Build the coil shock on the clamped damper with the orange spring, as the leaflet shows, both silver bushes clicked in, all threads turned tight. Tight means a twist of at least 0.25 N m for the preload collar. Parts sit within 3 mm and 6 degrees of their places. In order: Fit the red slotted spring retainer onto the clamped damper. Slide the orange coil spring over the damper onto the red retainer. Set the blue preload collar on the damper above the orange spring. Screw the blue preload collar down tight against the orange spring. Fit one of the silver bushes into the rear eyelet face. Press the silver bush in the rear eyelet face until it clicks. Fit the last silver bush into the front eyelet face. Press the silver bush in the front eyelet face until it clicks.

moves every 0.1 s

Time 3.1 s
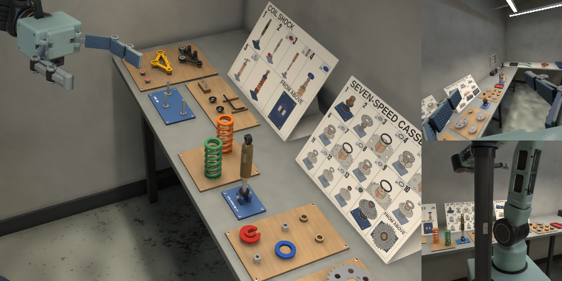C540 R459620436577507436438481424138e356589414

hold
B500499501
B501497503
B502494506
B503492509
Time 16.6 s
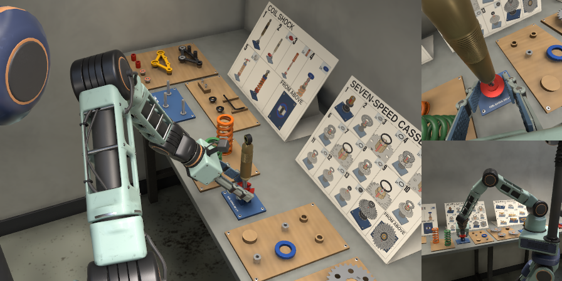C540 R524752505569570515521501402052e454632447

hold
R500501501500500500517
hold
R500500500
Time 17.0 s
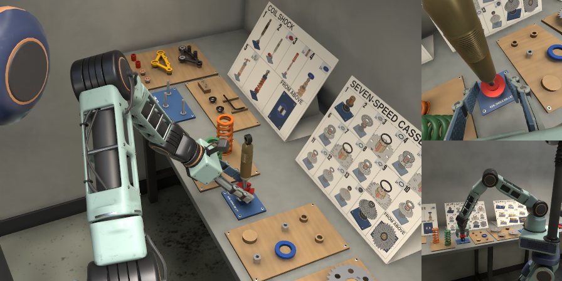C540 R524752505569570515521501402069e454633447

hold
R499499499
R495496500
R489491499
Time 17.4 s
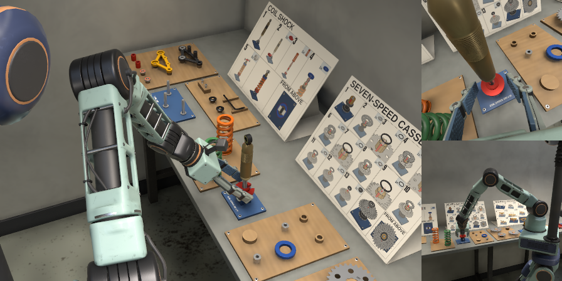C540 R522751505569570515521501402069e454632447

R483484498500499501500
R478477498499497503500
R475470499498495506500
R474467503497492509508
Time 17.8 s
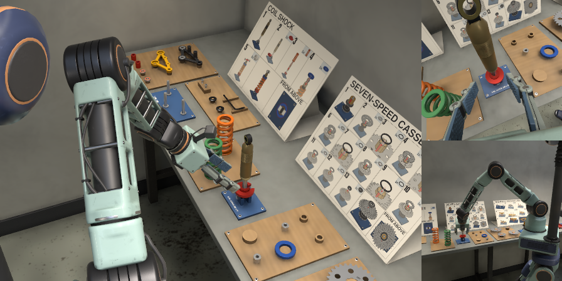C540 R512740504564575518527501404069e455622439

R476465511498487511500
R480466522499483511500
R487472532500479510500
R495479541501476507500
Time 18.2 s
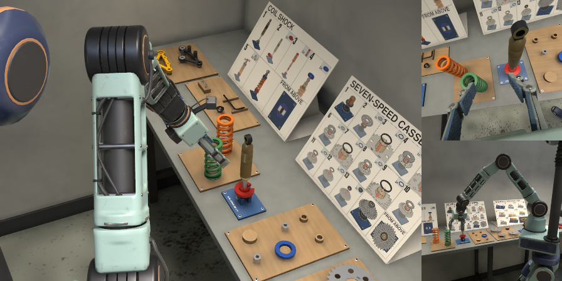C540 R504727515545583532552505415077e466609429

R504485547503474504500
R509491551505473501500
R512496551506472497500
R512498550506471494500
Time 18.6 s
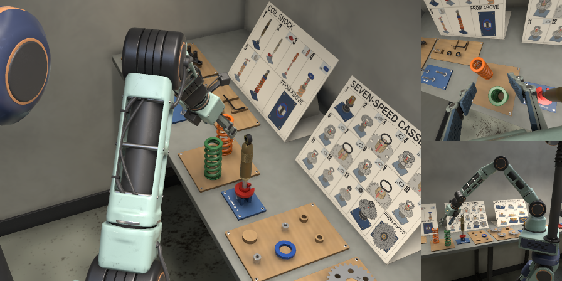C540 R508723537528580552582507444077e480612431

R511498546506471493500
R510498538505475493500
R507499529504481494500
R503499519504487495500
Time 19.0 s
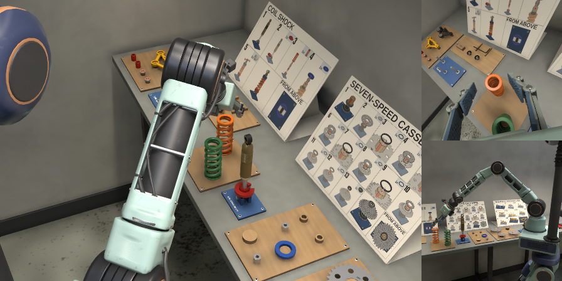C540 R511722552517575564597501474077e494619434

R501500508
R500501501501498500500
R500501500
R501501500500500500500
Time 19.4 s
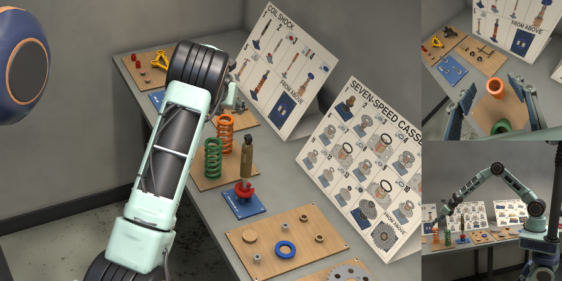C540 R512722553515574566598500478077e496620435

R500502501
R500508501
R501515502
R502521504
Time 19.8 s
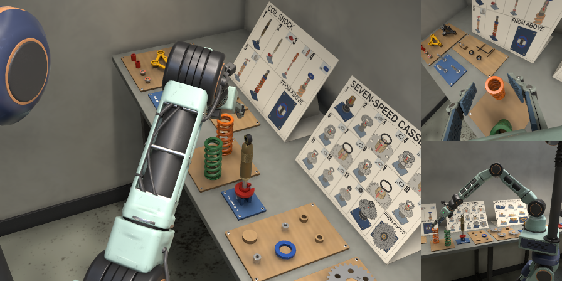C540 R512726554515574566598500478077e495622437

R503525505
R502525506
R501522505
R502518504
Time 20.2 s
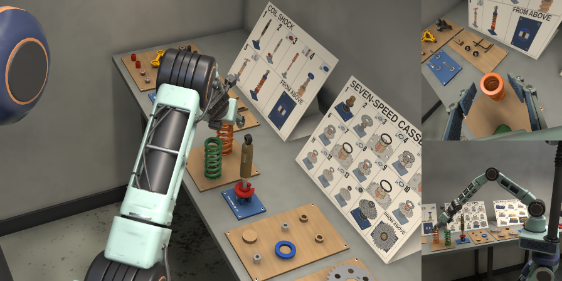C540 R512737556515574566598500478077e491628443

R501514503
R500511502
R500506502
hold
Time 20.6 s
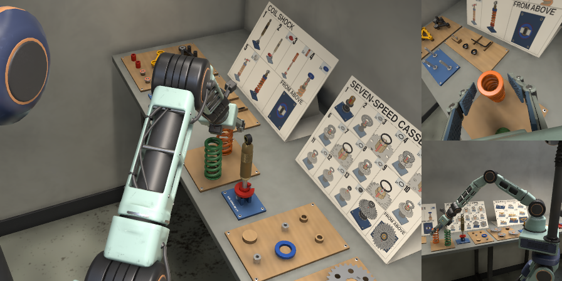C540 R513741557515574566597500478077e489632446

hold
hold
R501500500500500500460
R501500500500500500460
R500500500500500500460
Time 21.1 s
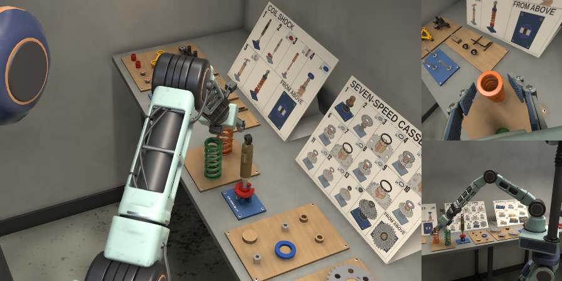C540 R513741557515573566597500478077e489632446

hold
hold
R500500500500500500461
hold
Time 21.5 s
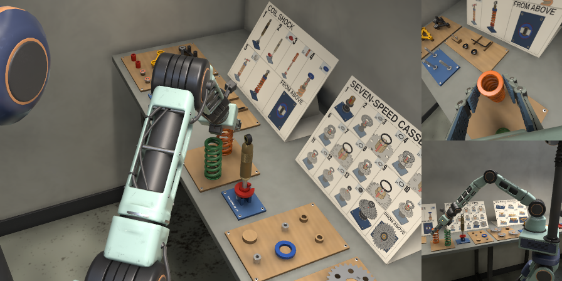C540 R513741557515573566597500478049e489632446

hold
hold
hold
R500499500
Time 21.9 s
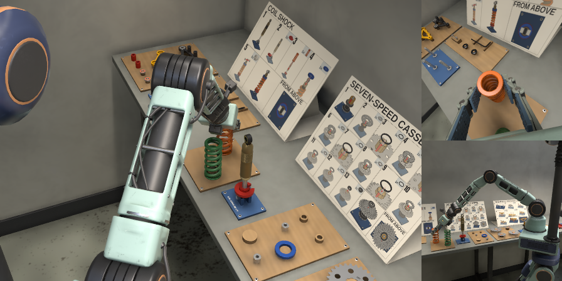C540 R513741557515573566597500478049e489632446

R500495500
R500489500
R500482500
R500480500
